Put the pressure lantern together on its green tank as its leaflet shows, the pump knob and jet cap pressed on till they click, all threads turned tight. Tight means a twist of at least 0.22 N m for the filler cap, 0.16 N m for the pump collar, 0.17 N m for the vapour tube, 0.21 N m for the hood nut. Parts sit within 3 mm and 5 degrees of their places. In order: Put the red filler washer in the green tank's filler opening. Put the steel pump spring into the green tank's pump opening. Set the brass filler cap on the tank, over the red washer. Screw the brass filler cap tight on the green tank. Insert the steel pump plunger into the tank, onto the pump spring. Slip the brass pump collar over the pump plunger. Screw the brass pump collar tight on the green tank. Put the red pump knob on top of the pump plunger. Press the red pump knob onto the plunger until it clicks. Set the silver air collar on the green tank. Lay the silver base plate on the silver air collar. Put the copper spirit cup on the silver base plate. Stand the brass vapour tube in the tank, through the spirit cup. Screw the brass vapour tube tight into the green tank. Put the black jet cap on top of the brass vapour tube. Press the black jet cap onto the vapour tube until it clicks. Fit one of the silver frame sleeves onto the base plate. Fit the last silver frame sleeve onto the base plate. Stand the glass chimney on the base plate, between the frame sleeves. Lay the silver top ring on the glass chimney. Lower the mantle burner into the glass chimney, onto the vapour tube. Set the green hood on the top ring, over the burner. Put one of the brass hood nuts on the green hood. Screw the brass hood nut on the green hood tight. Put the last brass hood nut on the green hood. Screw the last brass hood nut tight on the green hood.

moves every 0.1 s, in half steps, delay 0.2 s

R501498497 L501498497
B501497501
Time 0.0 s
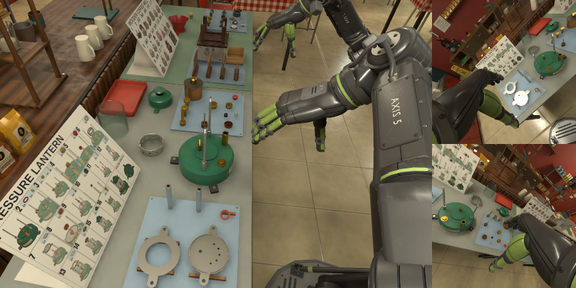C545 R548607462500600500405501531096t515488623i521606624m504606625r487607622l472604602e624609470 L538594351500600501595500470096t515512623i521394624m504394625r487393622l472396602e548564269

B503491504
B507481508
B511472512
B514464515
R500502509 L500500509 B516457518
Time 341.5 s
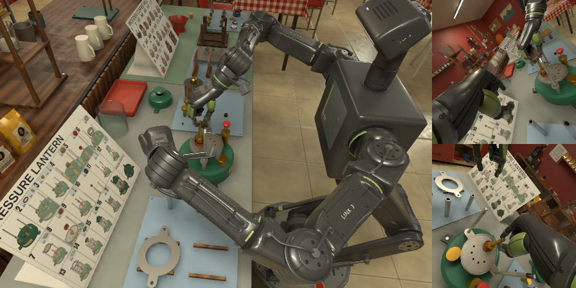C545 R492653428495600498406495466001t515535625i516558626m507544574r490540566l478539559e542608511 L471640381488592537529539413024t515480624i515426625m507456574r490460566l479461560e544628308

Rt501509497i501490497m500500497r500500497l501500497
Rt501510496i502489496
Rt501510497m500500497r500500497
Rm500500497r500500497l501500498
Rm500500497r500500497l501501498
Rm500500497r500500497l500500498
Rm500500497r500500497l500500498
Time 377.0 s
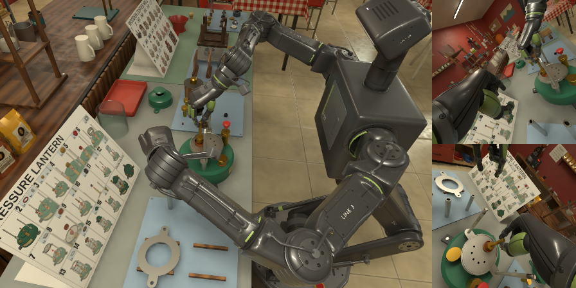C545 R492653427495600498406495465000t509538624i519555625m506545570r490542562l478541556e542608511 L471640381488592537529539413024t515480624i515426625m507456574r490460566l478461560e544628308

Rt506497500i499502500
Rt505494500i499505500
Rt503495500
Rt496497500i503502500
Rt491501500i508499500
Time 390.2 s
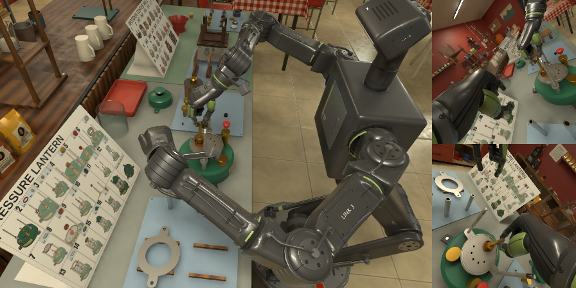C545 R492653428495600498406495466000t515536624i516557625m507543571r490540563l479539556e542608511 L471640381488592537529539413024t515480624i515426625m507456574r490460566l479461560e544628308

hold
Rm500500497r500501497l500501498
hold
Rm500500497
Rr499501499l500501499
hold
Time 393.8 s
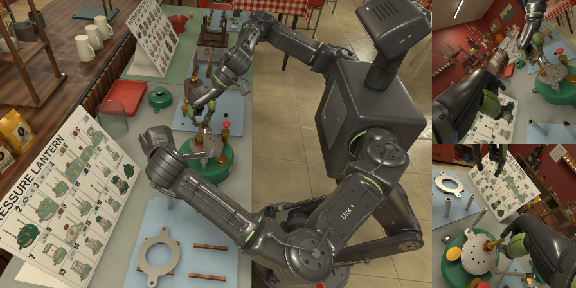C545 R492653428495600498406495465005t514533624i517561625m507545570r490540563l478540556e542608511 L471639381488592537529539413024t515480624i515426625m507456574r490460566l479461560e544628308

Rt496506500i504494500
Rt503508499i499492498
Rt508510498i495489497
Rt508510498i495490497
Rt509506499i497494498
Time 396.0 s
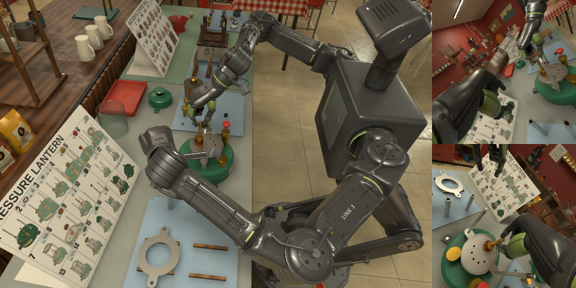C545 R492653428495600498406495466005t516532624i516561625m507545570r490540563l478540556e542608511 L471639381488592537529539413024t515480624i515426625m507456574r490460566l479461560e544628308

Rm500499504r500500502l500500502
Rr500500502
Rt500505500i500495500r500500502l501499503
Rt500504500
Rt500504500i500495500r500500501
Ri500499500
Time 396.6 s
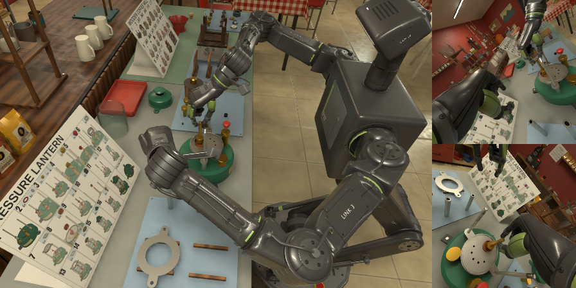C545 R492653428495600498406495466004t515533624i516561626m507544574r490540565l478540558e542608511 L471640381488592537529539413024t515480624i515426625m507456574r490460566l479461560e544628308

Rt500504499i501495498l500500499
Rt501508498i502491497m500500497r500500497l500500497
Rt501509497i502490496
Rt501510497i502490497m500500497r500500497l501500497
Ri501490497m500500497r500500497l501501498
Rm500500497l501501498
Rm500500497r500500497l500500498
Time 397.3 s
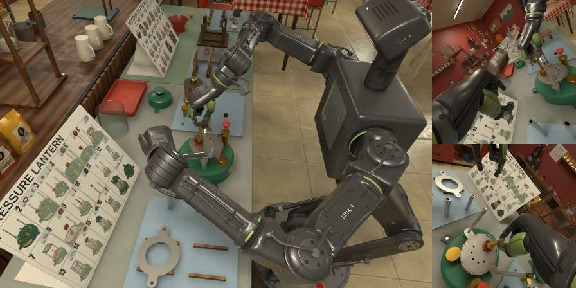C545 R492653428495600498406495466000t515537624i517557625m507544571r490540563l479540556e542608511 L471640381488592537529539413024t515480624i515426625m507456574r490460566l479461560e543628308

hold
Rm500500497r500501497l500500498
hold
Rm500500497r500501498l500501498
hold
Rm500501498r500501499
hold
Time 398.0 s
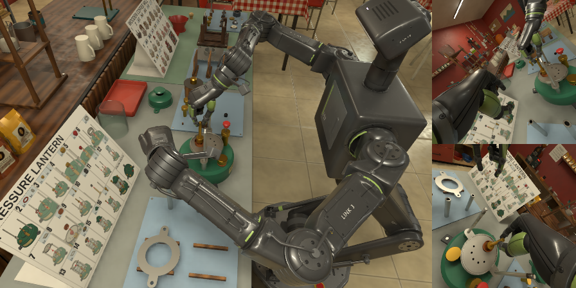C545 R492653428495600498406495466000t515537624i516557626m507544565r490541557l478541552e542608511 L471640381488592537529539413024t515480624i515426625m507456574r490460566l479461560e543628308

hold
Rm500500499r499501499l500501499
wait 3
Rt501505498i501495498m500500501r500500501l500500501
Rt500496500i500504500m500500502r500499502l500499502
Rt499495500i501505500m500500503r500499503
Rt495497500i504503500m500500503l501499502
Rt492501500i508499500r500500502
Rt491505500i509496500m500500502l501500501
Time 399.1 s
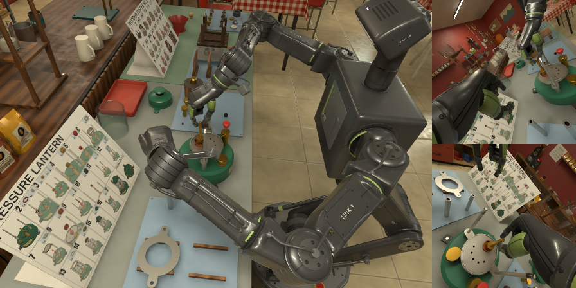C545 R492653428495600498406495466004t515534624i516560625m507545565r490541558l478541553e542608511 L471640381488592537529539413024t515480624i515426625m507456574r490460566l479461560e544628308

Rt494506500i506495500r500500502l500500501
Rt500507500i500493499l500500501
Rt506509499i496490498m500500501
Rt509510498i495489497
Rt509506499i496493498r500500501l501500501
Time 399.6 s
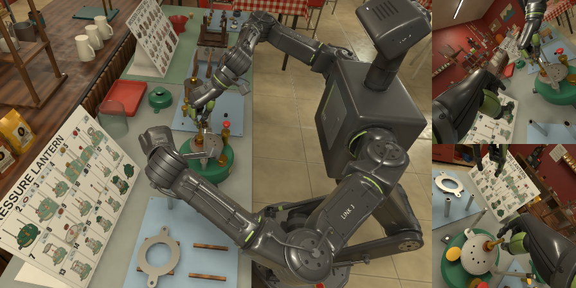C545 R492653428495600498406495466000t505539624i526555625m507545568r490541561l478541555e542608511 L471640381488592537529539413024t515480624i515426625m507456574r490460566l479461560e544628308

Rt509506499i497494498m500500501
hold
Rt510507498i498493497
Rt510507497i497492496
Rt511508497
Rt511509497i498491496
Ri499490496
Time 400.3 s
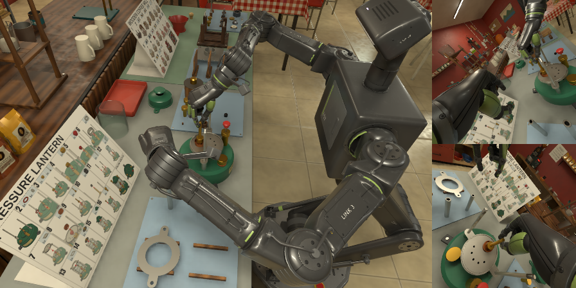C545 R492653428495600498406495465000t508540624i520555626m507545569r490541562l479541556e542608511 L471640381488592537529539413024t515480624i515426625m507456574r490460566l479461560e543628308

hold
Rt506496501i498502500
Rt506493500i499505500
Rt505493500i499505500
Rt499496500i502503500
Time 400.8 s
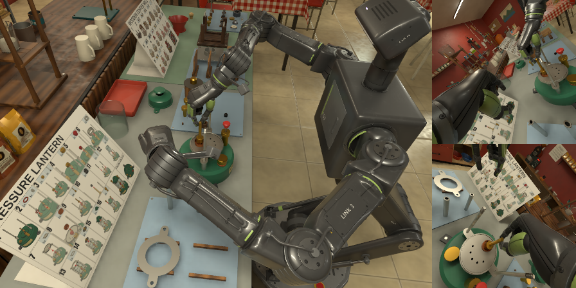C545 R492653428495600498406495466000t512537624i516557626m507545569r490541562l479541556e542608511 L471639381488592537529539413024t515480624i515426625m507456574r490460566l479461560e543628308

Rt493500500i507500500
Rt489504500i509497500
Rt491506500i508495500
Rt497507500i503494499
Rt505509499i498491498
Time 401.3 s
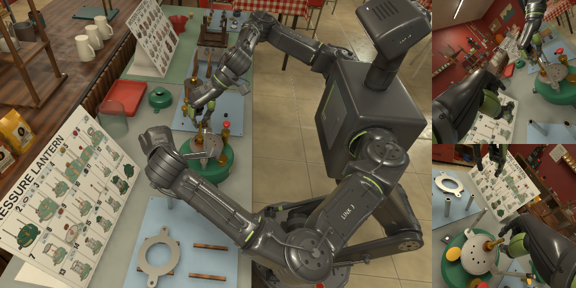C545 R492653428495600498406495465002t507535624i524559626m507545569r490541562l479541556e542608511 L471640381488592537529539413024t515480624i515426625m507456574r490460566l479461560e544628308

Rt509510498i495489497
Rt510506499i496493498
hold
Rt509506499i497494498
Ri497493497
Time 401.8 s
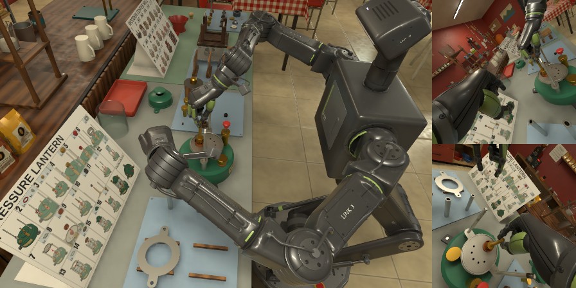C545 R492653428495600498406495465000t508540624i523553625m507545569r490541562l479541556e542608511 L471640381488592537529539413024t515480624i515426625m507456574r490460566l479461560e544628308

Rt510507498i497493497
Rt511508497
Ri497492497
Rt511509497
Ri499490496
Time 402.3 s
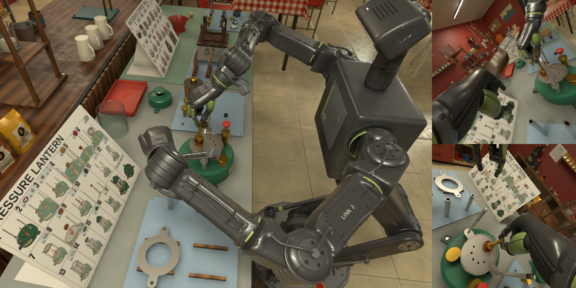C545 R492653428495600498406495465000t508540624i520555626m507545569r490541562l479541556e542608511 L471640381488592537529539413024t515480624i515426625m507456574r490460566l479461560e544628308

Rt506508497
Rt505503499i501495498
Rt505495501i500503500
Rt504492501i499506500
hold
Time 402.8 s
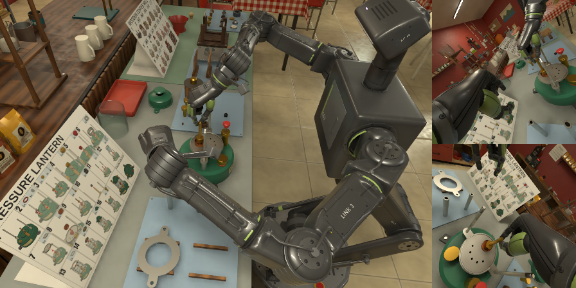C545 R492654429495600498406495466000t512540623i516556626m507545569r490541562l479541556e542608511 L471640382488592537529539413024t515480624i515426625m507456574r490460566l478461560e543628308

hold
hold
Ri501500500
Ri500500499
Ri500501500m500499504r500500502l500499501
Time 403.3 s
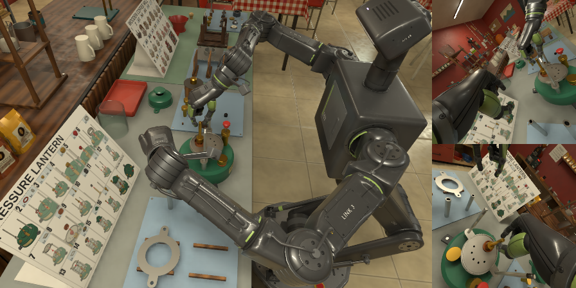C545 R492653428495600498406495465006t516532624i515561626m507545569r490541562l479541556e542608511 L471639381488592537529539413024t515480624i515426625m507456574r490460566l479461560e544628308

Rt499500500i499501500m499499504l500500502
Rt500502500i500500501m499499504r500499504l500499504
Rt499505500i500496500
Ri501495500
Rt500504500i501494500
Rt500499500i500495500
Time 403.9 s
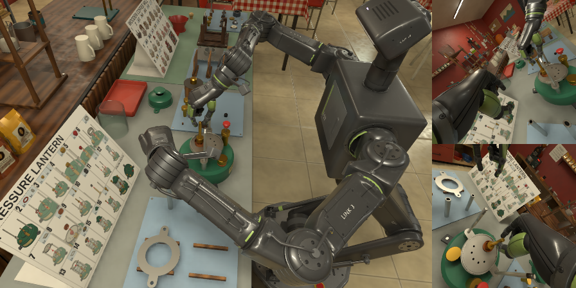C545 R492653428495600498406495466003t515534624i516561626m506544574r490540566l478539560e542608511 L471640381488592537529539413024t515480624i515426625m507456574r490460566l479461560e544628308

Rt500504499i500496499r500500499l501500499
Rt501509497i501492496m500500497r500500497l501500498
Rt501511497i502491496l501500497
Rm500500497r500500497
Rt501511497i502490497m500500497r500500497l501500497
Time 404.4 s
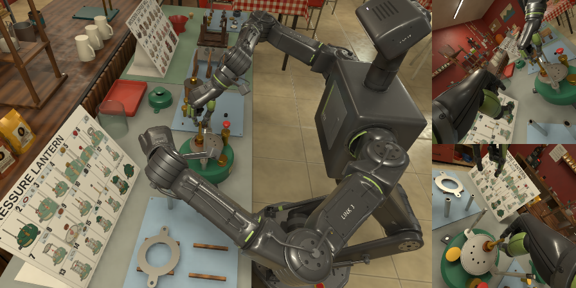C545 R492653428495600498406495466000t515536624i516557626m506544573r490540565l479539559e542608511 L471640381488592537529539413024t515480624i515426625m507456574r490460566l479461560e543628308

Rm500500497r500500497
Rm500500497r500500497l500500498
Rt501510497m500500497r500500497l500500498
hold
Rm500500497r500501498l500501498
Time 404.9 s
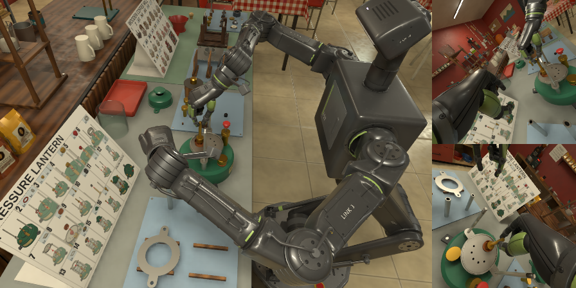C545 R492653428495600498406495466000t515537624i517557626m506544568r490540561l479539555e542608511 L471639381488592537529539413024t515480624i515426625m507456574r490460566l479461560e543628308

hold
Rm500500497r500501498l500501498
hold
hold
Rm500501499r500502499l500501499
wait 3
Rt501508497i501492497m500500501r500500501l500500501
Rt500498500i500502500m500500502r500499502
Rt499495500i501505500m500500503r500499502l500499502
Rt496497500i503504500r500499502
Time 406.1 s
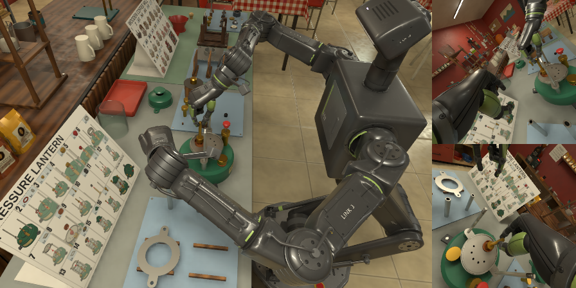C545 R492653428495600498406495466000t515537624i517557626m506545563r490543556l478542551e542608511 L471640381488592537529539413024t515480624i515426625m507456574r490460566l479461560e543628308

Rt493500500i507500500m500499502r500500502l501499502
Rt491504500i509496500m500499502r500500502
Rt492505500i507495500
Rt498507500i501494500r500500501l500500501
Rt505509499i497491498m500500501r500500501
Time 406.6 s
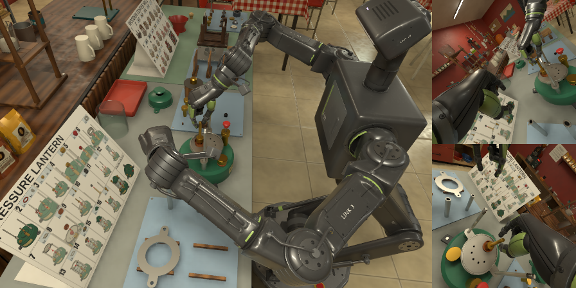C545 R492653428495600498406495466003t510534624i522560626m506544566r491541559l478540553e542608511 L471640381488592537529539413024t515480624i515426625m507456574r490460566l479461560e544628308

Rt510510498i495489497l500500501
Rt510506499i496493498r500500501
Rm500500501
Rt509506499
Rt510507498i497494497
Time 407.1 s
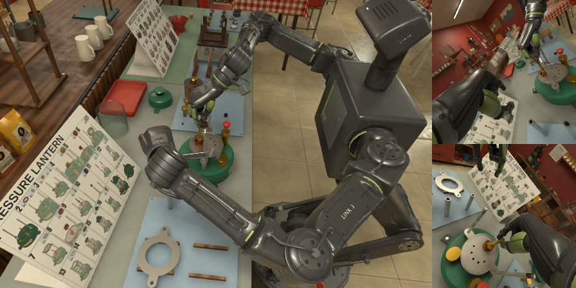C545 R492653428495600498406495465000t508541624i523553626m506544568r491541561l478540555e542608511 L471639381488592537529539413024t515480624i515426625m507456574r490460566l479461560e543628308

Rt511507497i497493496
Rt511508497i496493496r500500501l500500501
Rt512508497
Rt512509497i498491497
hold
Rt507497501i499502500
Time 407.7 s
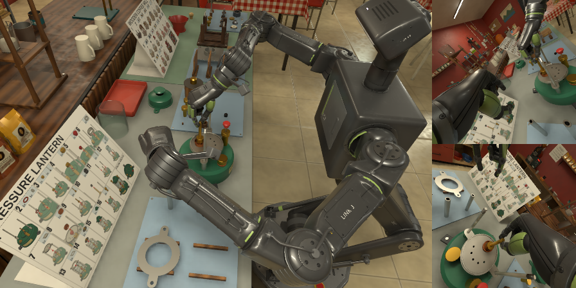C545 R492654428495600498406495466000t509540624i518556625m506544569r491541562l478540556e542608511 L470640381488592537529539413024t515480624i515426625m507456574r490460566l479461560e544628308

Rt506494501i499504500
Rt505492501i499506500
Rt501496500i501504500m500500501
Rt494499500i506501500
Rt489503500i509497500
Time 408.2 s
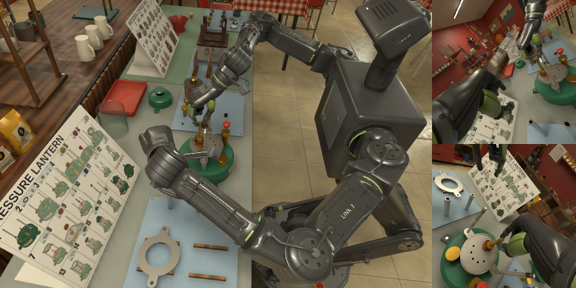C545 R492653428495600498406495466002t517535625i516560626m506544569r491541562l478540556e542608511 L471639381488592537529539413024t515480624i515426625m507456574r490460566l479461560e544628308

Rt489506500i509495500
Rt495506500i505494500
Rt502508499i499492499
Rt508510498i495490497
Rt509510498i495490497
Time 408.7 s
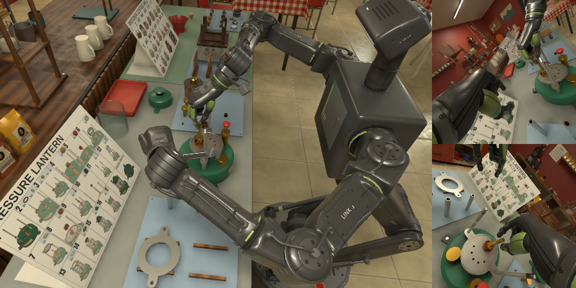C545 R492653428495600498406495465000t505537625i526558626m506544570r491541562l478540556e542608511 L471640381488592537529539413024t515480624i515426625m507456574r490460566l478461560e543628308

Rt510506499i497494498
Ri497494498
Rt510506498i497494497
Rt510507498i497493497
Rt511508497i497493496
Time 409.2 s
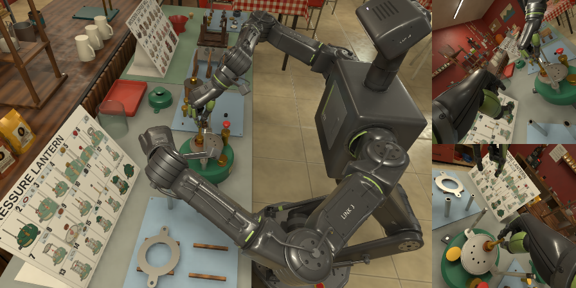C545 R492653428495600498406495465000t508540624i522553626m506544570r491541562l478540556e542608511 L471640381488592537529539413024t515480624i515426625m507456574r490460566l479461560e543628308

hold
Rt512510497i497492497
hold
hold
Rt506507497i500492497
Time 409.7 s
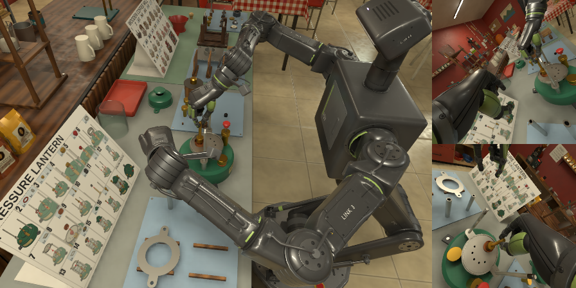C545 R492653427495600498406495465000t510538624i518556626m506544570r491541562l478540556e542608511 L471639381488592537529539413024t515480624i515426625m507456574r490460566l479461560e543628308

Rt505500499i500500499
Rt504495500i499505500
Rt504495500
Rt501497500
Ri501502500
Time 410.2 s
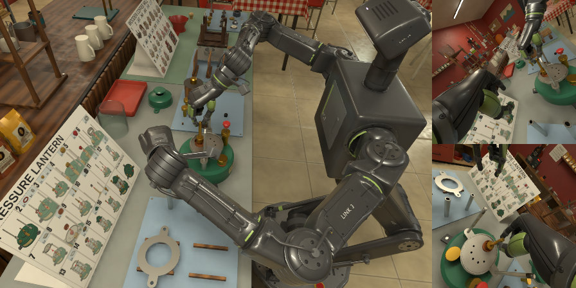C545 R492653428495600498406495465002t516535624i516559626m506544570r491541562l478540556e542608511 L471639381488592537529539413024t515480624i515426625m507456574r490460566l479461560e543628308

Rt498499500
Rt501500500i499500500
Rt499500500i499500500m500500502r500500501l500500501
Rr500498503l501499503
Rm500500502
R502490502500500498500t500497500i500503499m500500502r499500502l501499502
R502474502501500494500t500497500r499500501
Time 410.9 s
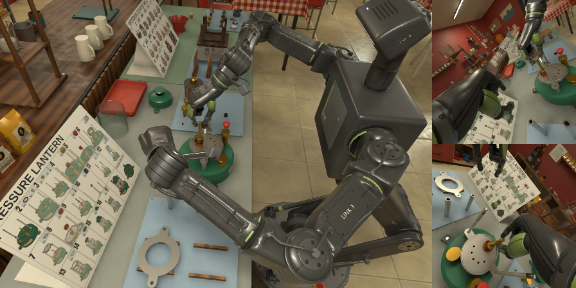C545 R492653428495600498406495466005t515532624i515561626m506544572r491540564l479540558e542608511 L471640381488592537529539413024t515480624i515426625m507456574r490460566l479461560e544628308

R502464500501500494500m500500502l500500501
R502470498502500496500r500500501
R502480500502500496500
hold
hold
